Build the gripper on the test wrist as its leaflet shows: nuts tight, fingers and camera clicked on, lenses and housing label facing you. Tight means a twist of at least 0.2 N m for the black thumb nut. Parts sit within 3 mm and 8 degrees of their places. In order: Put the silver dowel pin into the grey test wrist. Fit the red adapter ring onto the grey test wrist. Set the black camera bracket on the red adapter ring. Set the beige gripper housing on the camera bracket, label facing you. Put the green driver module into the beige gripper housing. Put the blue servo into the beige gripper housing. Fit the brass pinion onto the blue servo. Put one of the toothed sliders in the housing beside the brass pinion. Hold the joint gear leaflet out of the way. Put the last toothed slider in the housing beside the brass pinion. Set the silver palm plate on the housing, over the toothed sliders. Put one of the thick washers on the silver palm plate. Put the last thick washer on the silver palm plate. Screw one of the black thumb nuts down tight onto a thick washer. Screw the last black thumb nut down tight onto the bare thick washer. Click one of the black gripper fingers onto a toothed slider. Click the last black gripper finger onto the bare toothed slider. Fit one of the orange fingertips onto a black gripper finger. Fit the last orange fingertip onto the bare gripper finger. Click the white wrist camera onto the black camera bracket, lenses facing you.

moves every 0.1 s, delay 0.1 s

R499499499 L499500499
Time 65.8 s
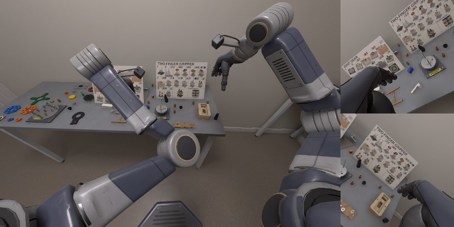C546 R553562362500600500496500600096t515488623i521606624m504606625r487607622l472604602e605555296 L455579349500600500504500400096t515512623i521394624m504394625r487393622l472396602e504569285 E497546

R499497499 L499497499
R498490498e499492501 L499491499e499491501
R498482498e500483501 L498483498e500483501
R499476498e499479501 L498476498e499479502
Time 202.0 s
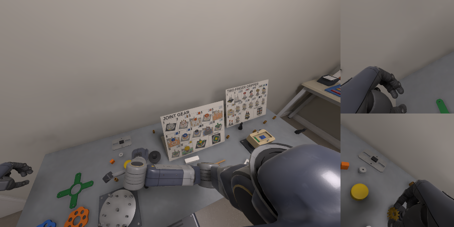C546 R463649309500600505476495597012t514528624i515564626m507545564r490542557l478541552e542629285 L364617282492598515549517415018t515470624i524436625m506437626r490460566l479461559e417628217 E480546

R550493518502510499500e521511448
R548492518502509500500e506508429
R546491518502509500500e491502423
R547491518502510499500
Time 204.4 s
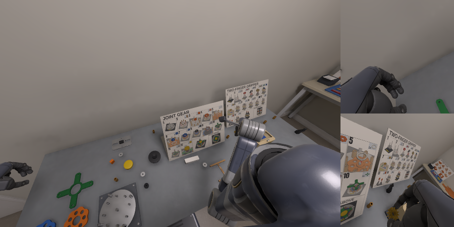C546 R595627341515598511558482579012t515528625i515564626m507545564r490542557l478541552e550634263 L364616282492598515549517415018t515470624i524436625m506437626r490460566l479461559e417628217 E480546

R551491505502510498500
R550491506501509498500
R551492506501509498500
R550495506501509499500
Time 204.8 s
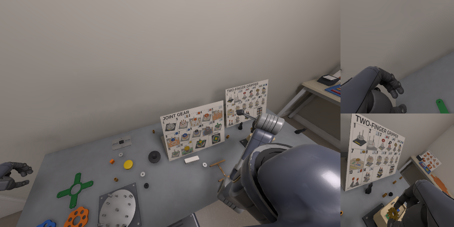C546 R618624343518598510569480569012t515528625i515564626m507545564r490542557l478541552e561631272 L364617282492598515549517415018t515470624i524436625m506437626r490460566l479461559e417628218 E480546

R548500506501509499500
R540512504502508498500
R529527502502506498500
R516537501501504499500
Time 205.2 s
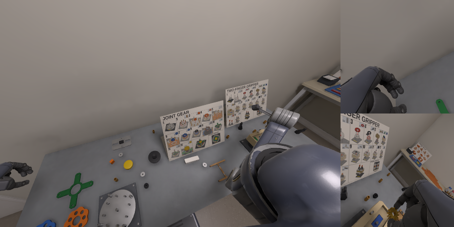C546 R638625346520598509577478560012t515528625i515564626m507545564r490542557l478541552e569627278 L363616282491598515549517415018t515470624i524436625m506437626r490460566l479461559e417628217 E480546

R506540500
R500535500
R499526499
R499514499
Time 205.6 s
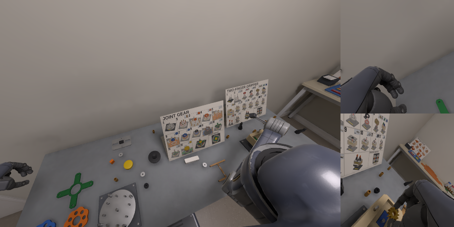C546 R643641347521597509579478557012t515528625i515564626m507545564r490542557l478541552e565630274 L364616282491598515549517415018t515470624i524436625m506437626r490460566l479461559e417628217 E480546

R499505499
hold
hold
hold
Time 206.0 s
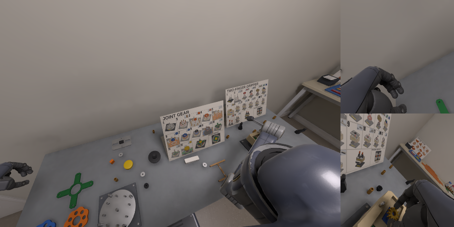C546 R643645347522597509579477557012t515528625i515564626m507545564r490542557l478541552e563630273 L364617282491598515549517415018t515470624i524436625m506437626r490460566l479461559e417628217 E480546

hold
hold
R500499498
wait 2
R499503498
R498505498
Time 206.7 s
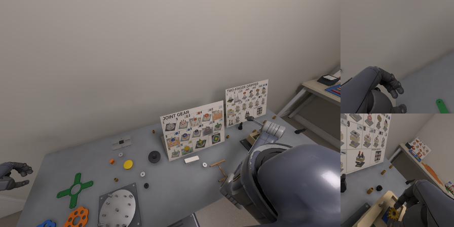C546 R643645346522597509579477557012t515528625i515564626m507545564r490542557l478541552e563630273 L364617282491598515549517415018t515470624i524436625m506437626r490460566l479461559e417628217 E480546

R498505498
R499503499
Rt499508498
R501500499
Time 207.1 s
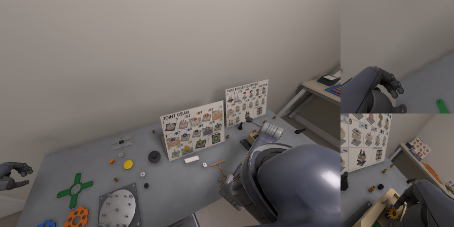C546 R642647346522597509579477557012t515528625i515564626m507545564r490542557l478541552e562631272 L364617282491598515549517415018t515470624i524436625m506437626r490460566l479461559e417628217 E480546

R502500499
R502500500499500501500
R503499500498500506500e513496505
R503499500497500510500
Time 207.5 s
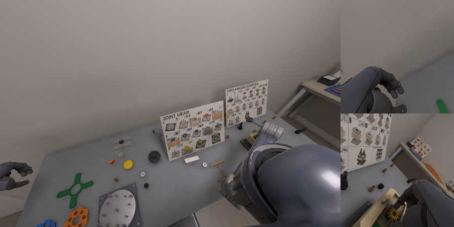C546 R643647346520598508580480557012t514528625i515564626m507545564r490542557l478541552e563631273 L364617282491598515549517415018t515470624i524436625m506437626r490460566l479461559e417628217 E480546

R504499500496500511500
R503500500496500511500
R502500500497499508500
R500500499498499505500t502508498
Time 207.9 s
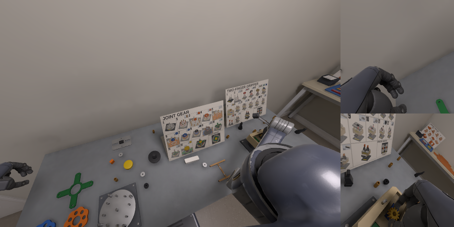C546 R643647346504600502582496558012t514528625i515564626m507545564r490542557l478541552e570627277 L363616282491598515549517415018t515470624i524436625m506437626r490460566l479461559e416628217 E480546

R500500499499500503500
hold
hold
hold
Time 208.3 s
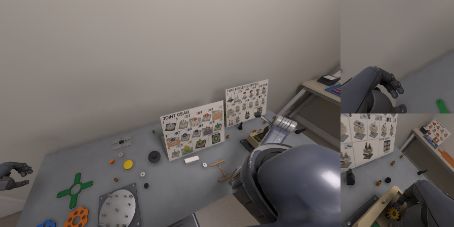C546 R643648347500600501581500558012t515528625i515564626m507545564r490542557l478541552e573626279 L364616282491598515549517415018t515470624i524436625m506437626r490460566l479461559e417628217 E480546

R500502499
R500503499
R500502499
hold
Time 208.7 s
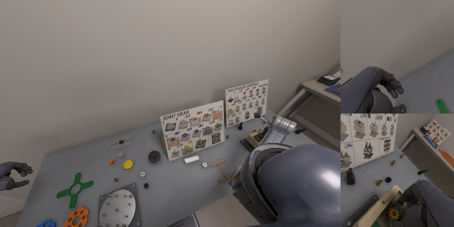C546 R643649347500600501581500558012t515528625i515564626m507545564r490542557l478541552e572626278 L364616282491598515549517415018t515470624i524436625m506437626r490460566l479461559e417628217 E480546

hold
hold
Rt500504499i500496499
Rt500499500i500499500
Rt500499500i500502500
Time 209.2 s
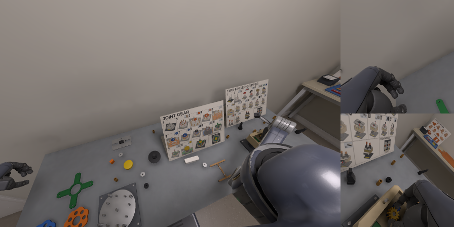C546 R643649347500600501581500558012t515528625i515565626m507545564r490542557l478541552e572626278 L364616282491598515549517415018t515470624i524436625m506437626r490460566l479461559e417628217 E480546

Rt500498500i500503500
Rt500497500i500504500
Rt500496500i500505500m500500502r500500502l500500502
Rm500498504
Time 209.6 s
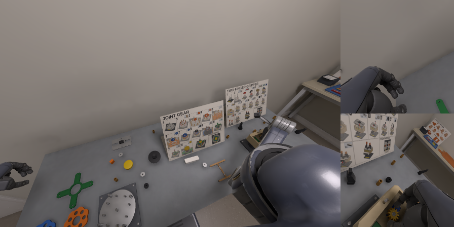C546 R643649347500600501581500558017t514525625i515568626m507545564r490542557l478541552e572626278 L364616282491598515549517415018t515470624i524436625m506437626r490460566l479461559e417628217 E480546

Rm500500506r500499506l501497503
Rm500500506r500500504l501498504
Rm500500506r500500504l500499502
Ri500499500m500500502r500500502l500500502
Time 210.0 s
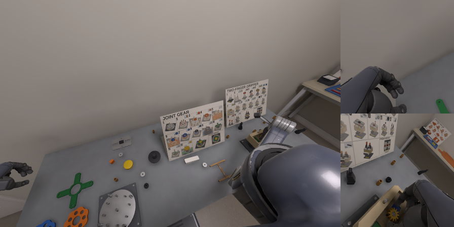C546 R643649347500600501581500558020t514523625i515572626m507544571r490541562l479539556e572626278 L364616282491598515549517415018t515470624i524436625m506437626r490460566l479461559e417628217 E480546

Rm500500502r500500502l500500502
Rt501500500r500500502
Rl501500502
Rm500500501r500499501
R499495499t500502499i500497499r500499501
R499488499t501512497i501487497m500500499r500499499l500500499
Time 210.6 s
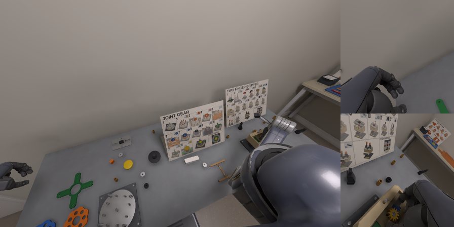C546 R643649347500600501581500558020t515522625i515571626m507544574r490541565l479539559e572626278 L364616282491598515549517415018t515470624i524436625m506437626r490460566l479461559e417628217 E480546

R498479495t500504500i500496500m500500501r500500501l500500501
R493472488500499500500t501509498i501492498m499500500r500500499l500500499
R486479478500497500500t502521493i503480492m500500498r500501498l500501498
R478497467500495500500t500501500i500498500m499500500r501500500l501500500
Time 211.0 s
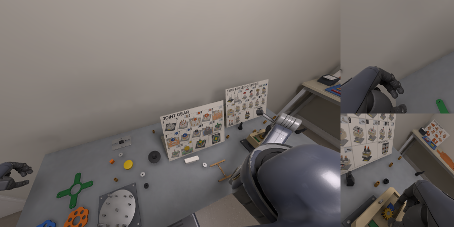C546 R642640344500600501581499559009t516529623i516563625m506544574r490540566l479539559e573626279 L363616282491598515549517415018t515470624i524436625m506437626r490460566l479461559e416628217 E480546

R472511459499494501500t500507498i501493498m500500498r500500499l501500499
R471515457499494501500t498488504i498513504m500500502r500500502l500500501
R473519461500495500500l500500501
R477526467500496500500i498511503r500500501
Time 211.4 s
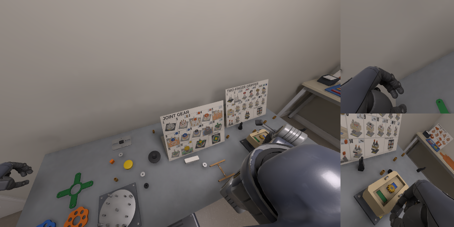C546 R631643328500600500576500565000t516538622i517555622m506544573r490540565l479539558e561632269 L364616282491598515549517415018t515470624i524436625m506437626r490460566l479461559e417628218 E480546

R485533476499497501500t500496501
R493539488499498501500
R498537496
R500528499
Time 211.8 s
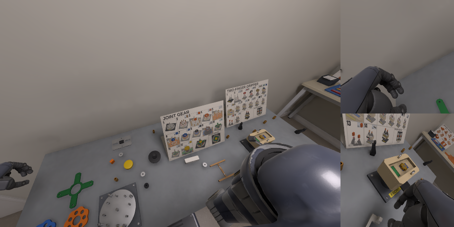C546 R624657318500600500573500568011t515528624i515565625m506544574r490541566l479539559e547634260 L364617282492598515549517415018t515470624i524436625m506437626r490460566l479461559e417628218 E480546

R501516499
R500506499
hold
hold
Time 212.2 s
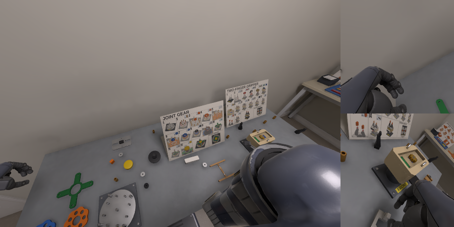C546 R623665318500600500573501569012t515528624i515565625m506544574r490541566l479539559e544634258 L363616282491598515549517415018t515470624i524436625m506437626r490460566l479461559e417628218 E480546

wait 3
R501500499
hold
hold
R502505499
R502511499501500500500
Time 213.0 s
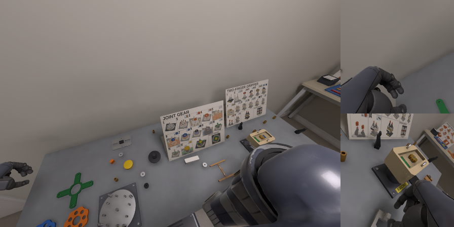C546 R623665318500600500573500569012t515528624i515565625m506544574r490541566l479539559e544634258 L364616282492598515549517415018t515470624i524436625m506437626r490460566l479461559e417628218 E480546

R501513499
R501512499
R501510499
R500508499
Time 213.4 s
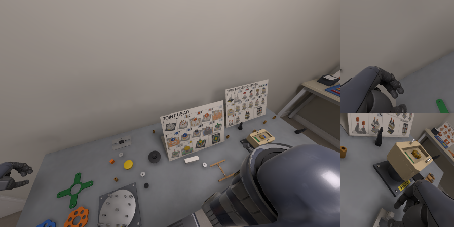C546 R624670318500600500573500569012t515528624i515565625m506544574r490541566l479539559e543634258 L364616282492598515549517415018t515470624i524436625m506437626r490460566l479461559e417628218 E480546

R500504499
R500502499
hold
hold
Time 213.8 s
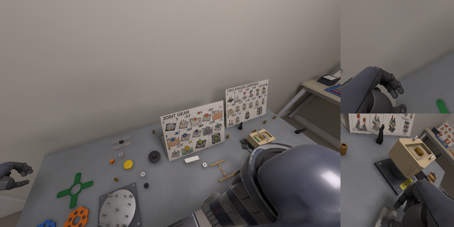C546 R624672318500600500573500569012t515528624i515565625m506544574r490541566l479539559e543634258 L364616282491598515549517415018t515470624i524436625m506437626r490460566l479461559e417628218 E480546

Rt500505500i500496500
Rt500506500i500495500
hold
Rt500505500i501495500
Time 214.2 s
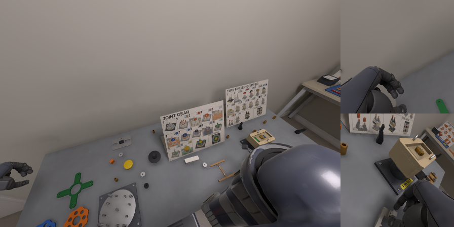C546 R624672318500600500573500569006t515532625i515562625m506544574r490541566l479539559e543634258 L364616282492598515549517415018t515470624i524436625m506437626r490460566l479461559e417628218 E480546

Rt500505500i501495500
Rt500505500i501495500
Rt500501500i500497500
Rt500505498i500495498m500500499l500500499
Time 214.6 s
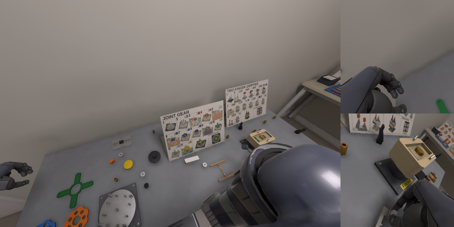C546 R624672318500600500573500569000t515536625i516558626m506544574r490541566l479539559e543634258 L364616282492598515549517415018t515470624i524436625m506437626r490460566l479461559e417628218 E480546

Rt501507497i501493497m500500497r500500497l500500497
Rt501508497l501500497
Rt501509498i501492498m500500497r500500497
Rm500500497r500500497l501501498
